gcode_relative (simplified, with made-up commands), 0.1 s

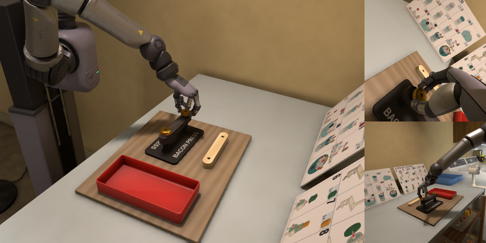R 500 -148 92, -1 0 -100, 99 -12 -1, 22, tips 14 22 105, 20 56 105, 5 57 105, -9 34 49. Base. Camera 682 -906 559, -21 81 -54, 96 26 3

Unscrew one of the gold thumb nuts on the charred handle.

G91 G1 X0.0 Y0.0 Z0.0 A-0.1 B0.1 C10.4 S7.0
